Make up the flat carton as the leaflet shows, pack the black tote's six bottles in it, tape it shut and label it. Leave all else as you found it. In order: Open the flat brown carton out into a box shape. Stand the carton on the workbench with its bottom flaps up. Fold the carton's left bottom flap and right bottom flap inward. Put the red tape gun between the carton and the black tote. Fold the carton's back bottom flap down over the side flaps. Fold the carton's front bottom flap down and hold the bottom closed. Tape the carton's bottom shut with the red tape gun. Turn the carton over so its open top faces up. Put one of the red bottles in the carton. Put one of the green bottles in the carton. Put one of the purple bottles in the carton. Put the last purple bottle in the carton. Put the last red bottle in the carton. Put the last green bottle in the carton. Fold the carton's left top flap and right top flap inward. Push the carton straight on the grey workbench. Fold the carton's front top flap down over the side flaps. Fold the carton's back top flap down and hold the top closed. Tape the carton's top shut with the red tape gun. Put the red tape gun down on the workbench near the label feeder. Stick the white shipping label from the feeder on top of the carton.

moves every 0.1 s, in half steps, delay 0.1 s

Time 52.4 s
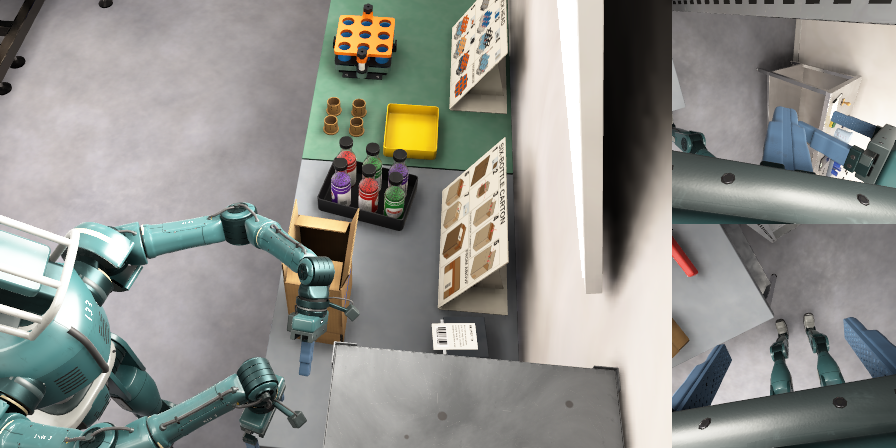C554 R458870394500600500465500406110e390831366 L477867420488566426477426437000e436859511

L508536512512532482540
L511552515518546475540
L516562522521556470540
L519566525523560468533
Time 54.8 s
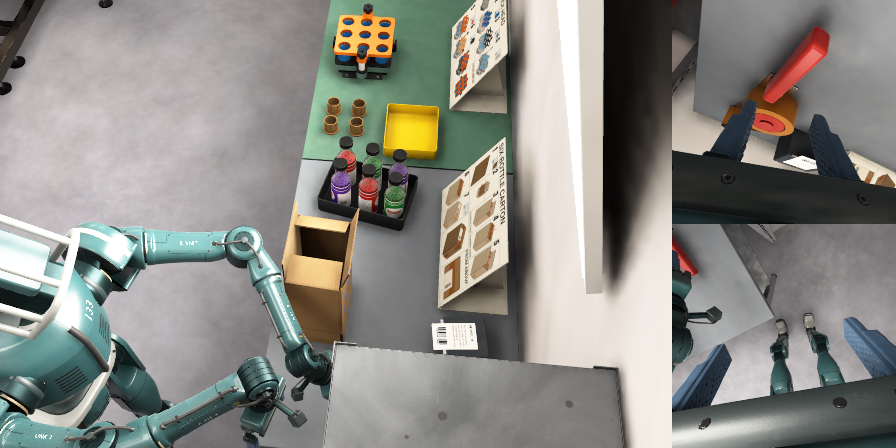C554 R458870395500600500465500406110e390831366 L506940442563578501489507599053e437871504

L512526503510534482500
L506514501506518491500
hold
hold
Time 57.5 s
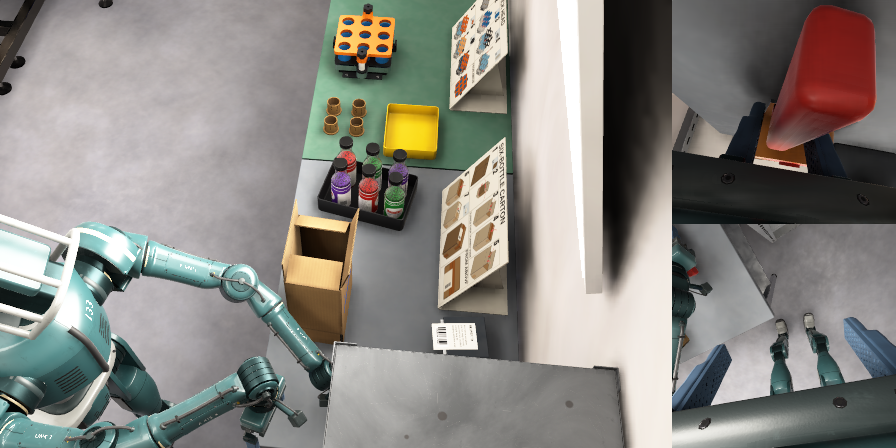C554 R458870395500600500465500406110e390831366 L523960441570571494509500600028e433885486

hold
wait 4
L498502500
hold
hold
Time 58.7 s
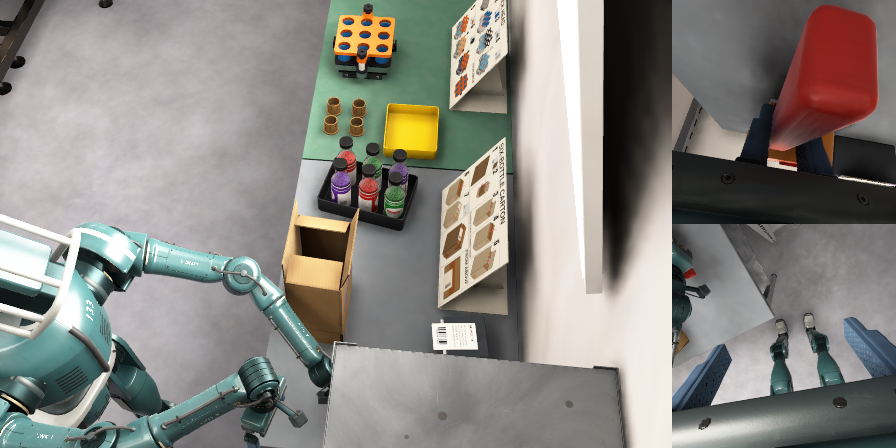C554 R458870395500600500465500406110e390831366 L522952441569572494509500600022e436879491

L475408474498502498500e511446533
L467400464497504497500e509444533
L463396463497506497500e508446528
L462392467497508497500e504440530
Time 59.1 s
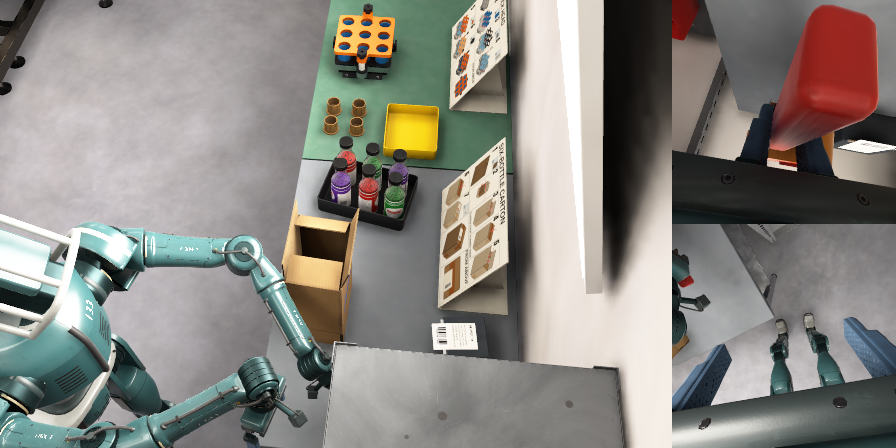C554 R458870394500600500465500406110e390831366 L515933434569572491511502599022e438867498

L463388473496510499500
L464388478496510499500
L464388486496512499500
L466386495497516497500
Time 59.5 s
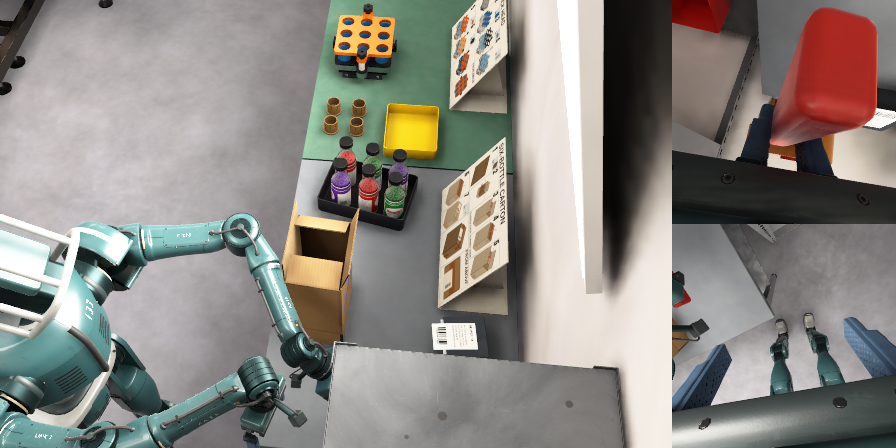C554 R458870395500600500465500406110e390831366 L507910429567572483519505598022e437856505

L469386503498518498500
L468384507498520498500
L467386511499522496500
L468388515501524494500e478454544
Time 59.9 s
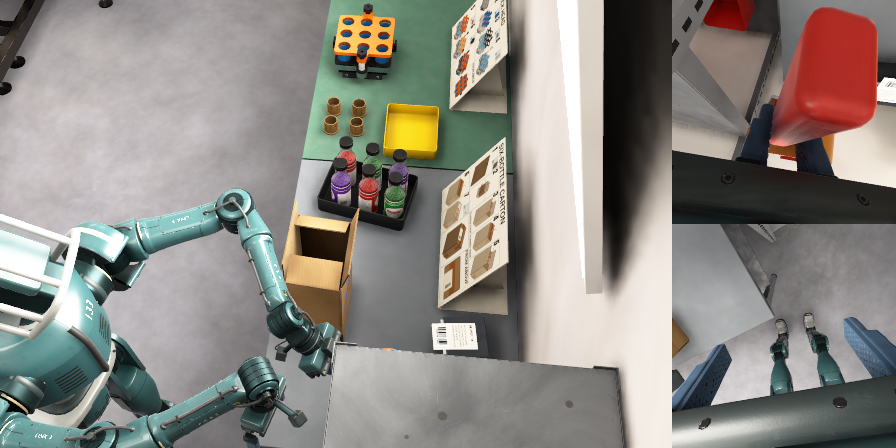C554 R458870395500600500465500406110e390831366 L500887431563572473533506594022e434846514

L468386515503524495500
L464388513503524495500
L463388510502524492500
L463394508504522493500
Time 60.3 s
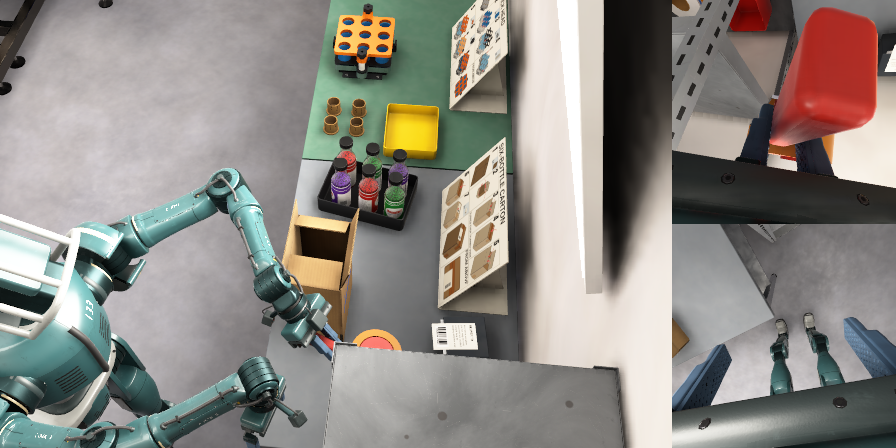C554 R458870395500600500465500406110e390831366 L492864434559572463550503586022e430838522

L470416504504518493500
L479440501501512494500e488478508
L490468500e493486505
Le498494502
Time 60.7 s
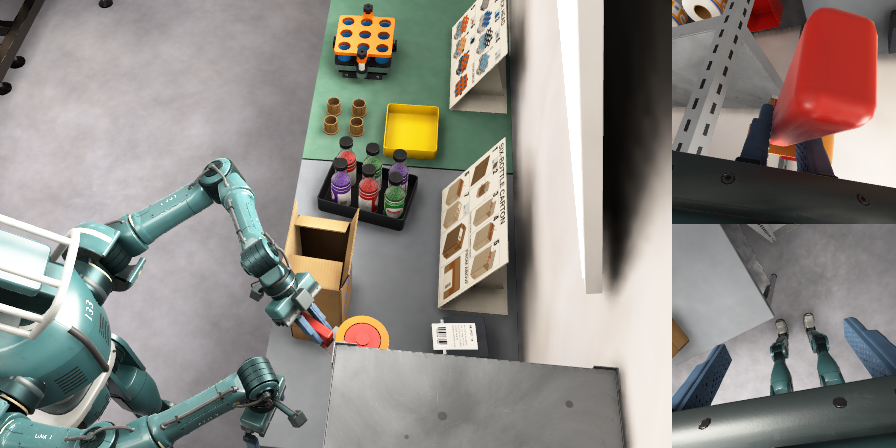C554 R458870395500600500465500406110e390831366 L487851434557572459558501581022e428833523

L500496500
hold
L500496500499502496500
hold
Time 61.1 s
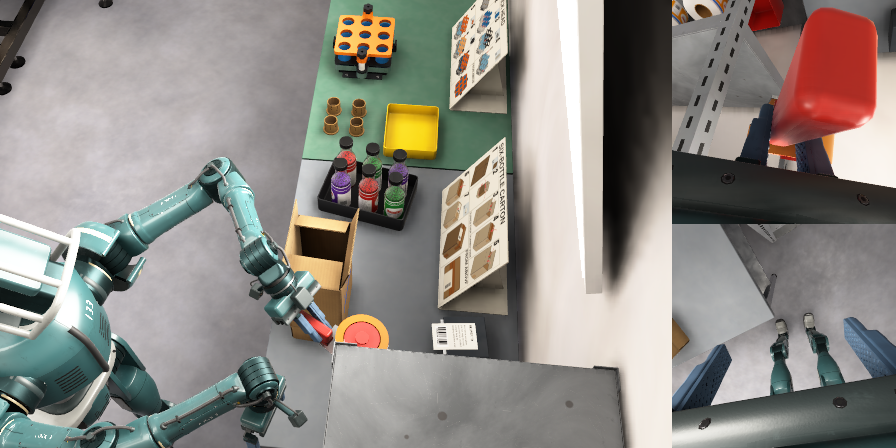C554 R458870395500600500465500406110e390831366 L487850434557571459559500581022e428833523

hold
B500503501
B500507503
B500511505
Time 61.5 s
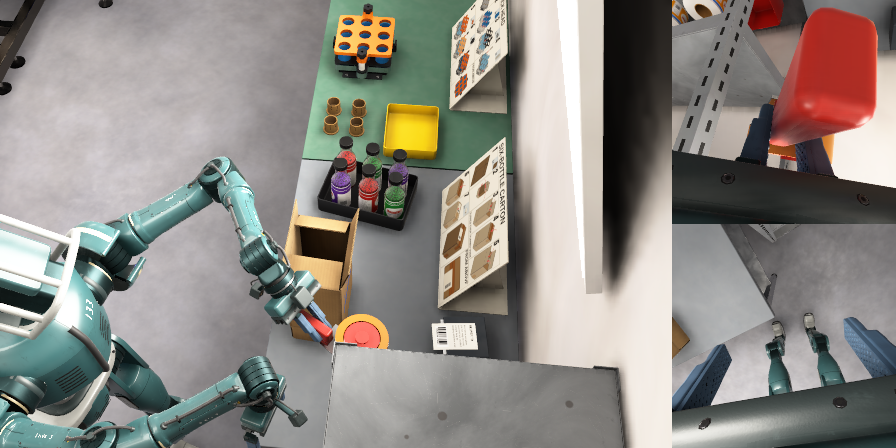C554 R459870397500600500466500406110e391831367 L488850437557571459558500581022e428833525

L501498504 B500514506
B499517507
B499521508
B499524510
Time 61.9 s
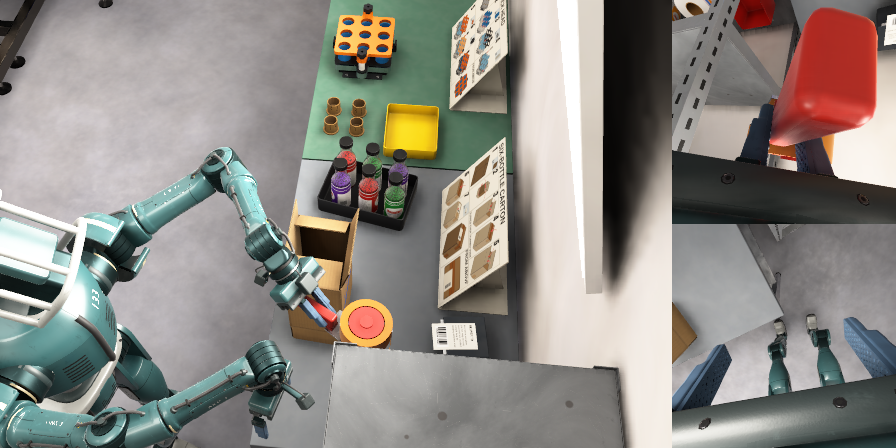C554 R462870406500600500468500405110e395831376 L490851446558571460557500582022e428833534

B500526511
B500529512
B499531513
B499533514
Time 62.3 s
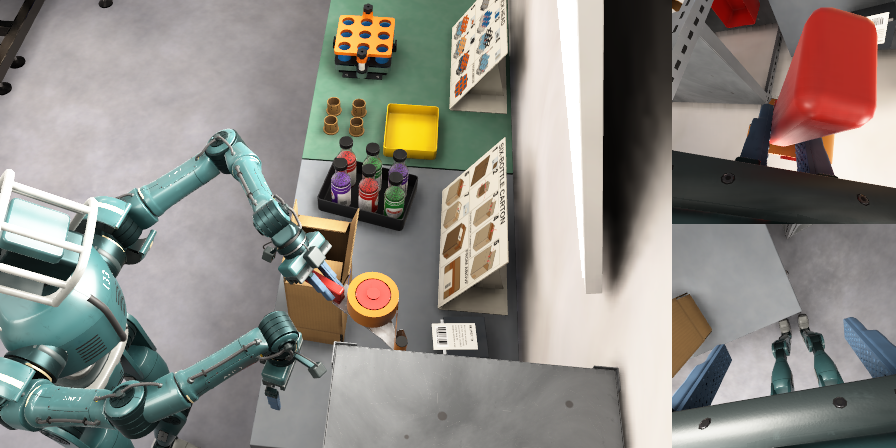C554 R467870423500600500471500404110e401831390 L494851464559571462554500584022e429833549

B499535515
B499537515
B499538516
B499538516
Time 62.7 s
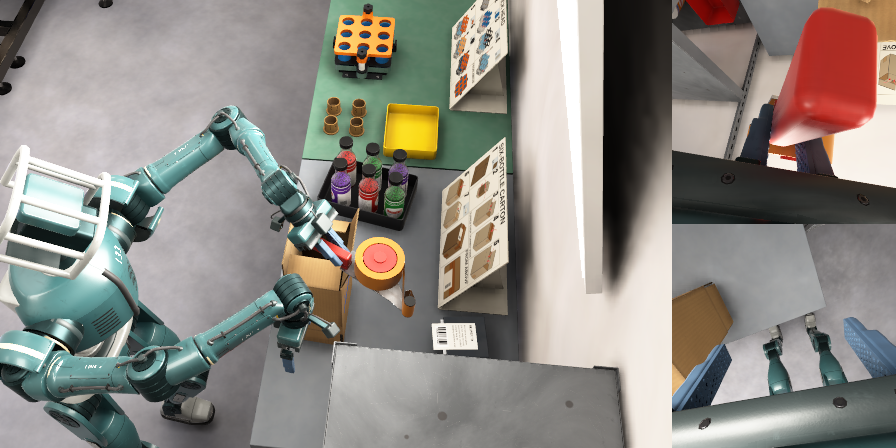C554 R473870444500600500476500403110e409831409 L498851487561571465550500587022e429833569

B498538516
B498538516
B499538516
B499537516
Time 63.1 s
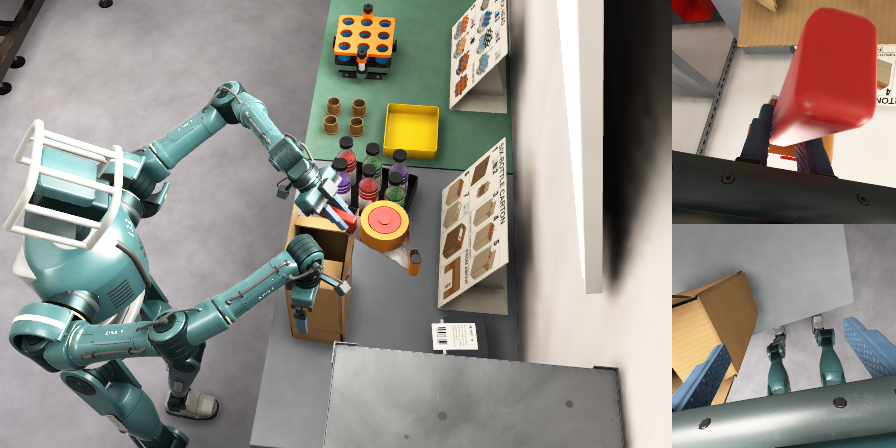C554 R478870468500600500480500402110e416831429 L501850511563571468545500589022e428833590

B499536515
B499535514
B499534514
B499532514
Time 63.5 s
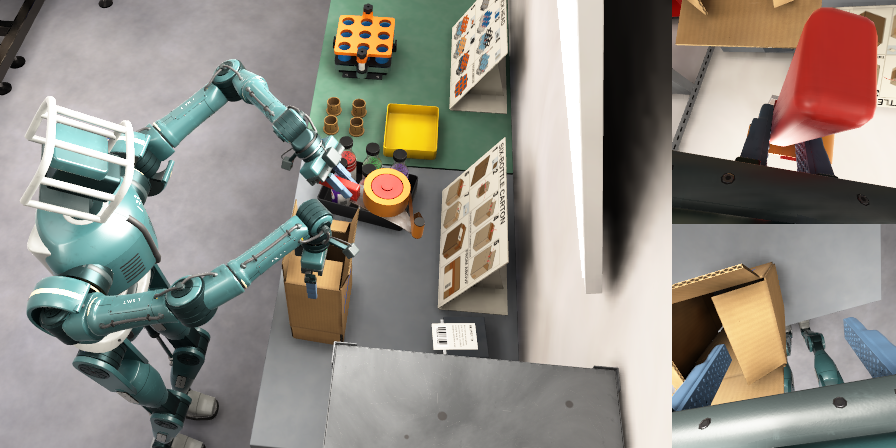C554 R482870489500600500485500401110e421831447 L503851534564571471541500591022e426833609

B499529513
B500526511
B500524510
B499521509
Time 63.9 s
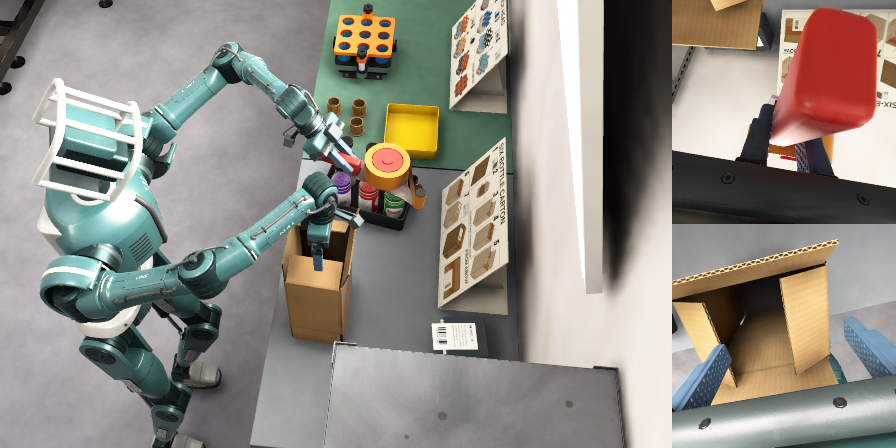C554 R484870506500600500488500401110e425831462 L503851551565571473538500593022e424833623

B499518507
B500515506
B500511505
B500508503
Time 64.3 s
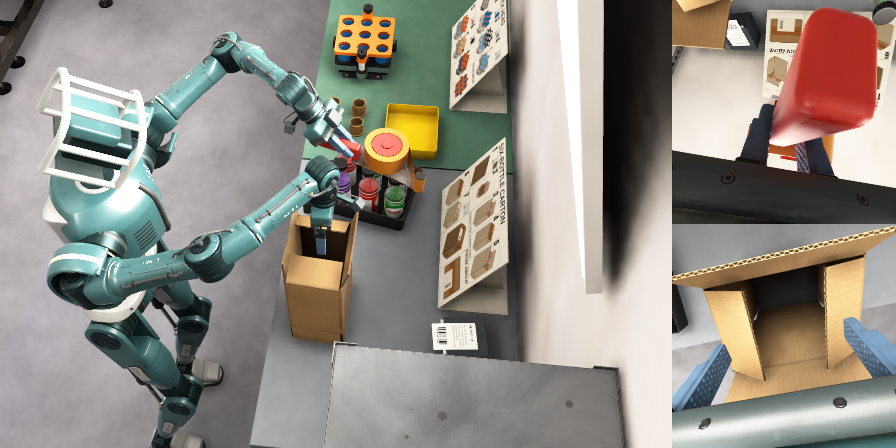C554 R485870515500600500490500400110e427831470 L503851561566571474536500593022e423833632

hold
hold
hold
hold
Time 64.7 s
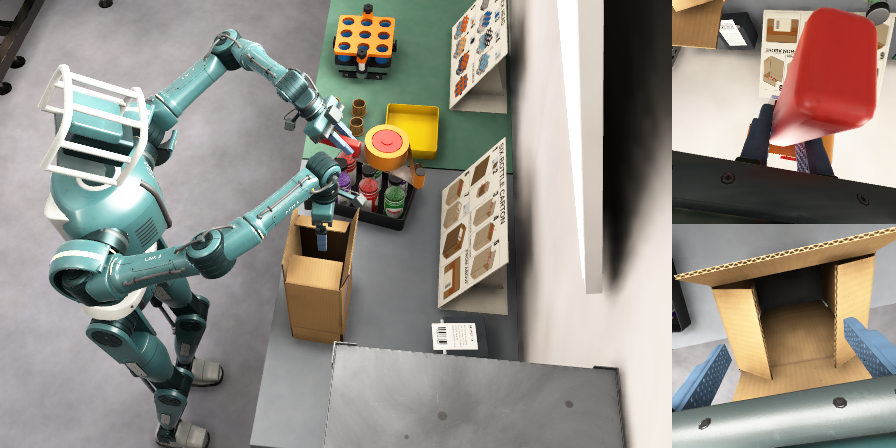C554 R485870516500600500490500400110e427831471 L503851562566571475536500593022e423833633

hold
hold
L498526500
L498558498
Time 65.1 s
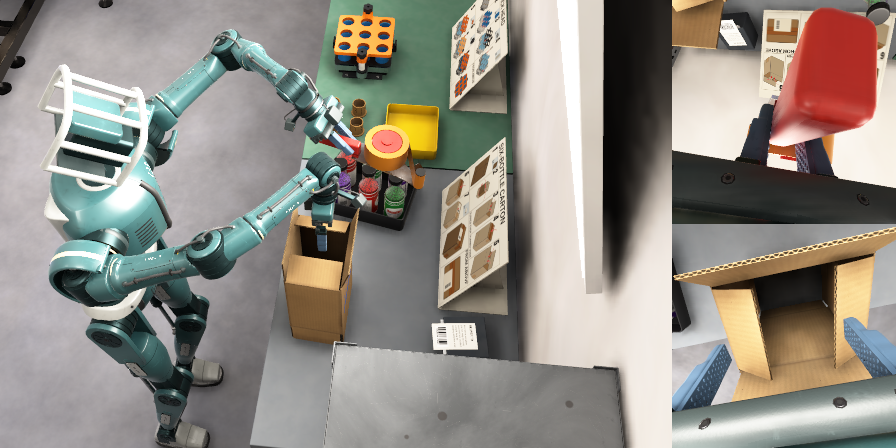C554 R485870516500600500490500400110e427831471 L503853562566571475536500593022e423834633

L498586498
L500598498
L498608498e501540513
L498608498e502536509
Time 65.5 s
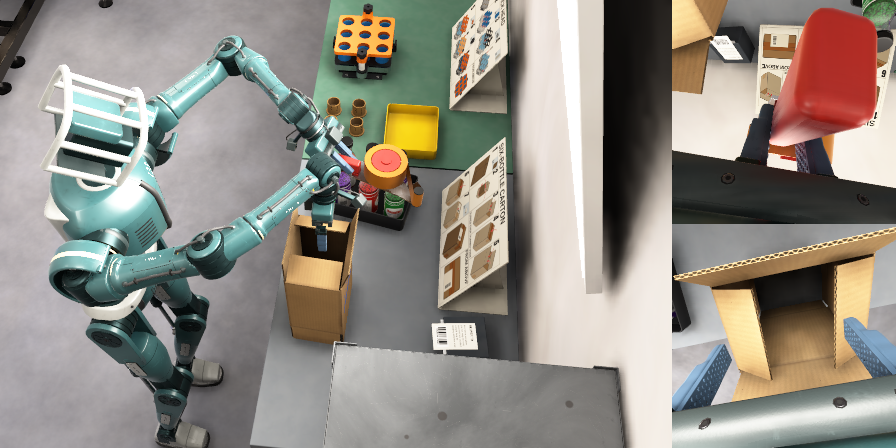C554 R485870516500600500491500400110e427831471 L503875561566571475536500593022e423843636

L498604498e503538507
L498608500e506540501
L498608498
L498604498498500498500
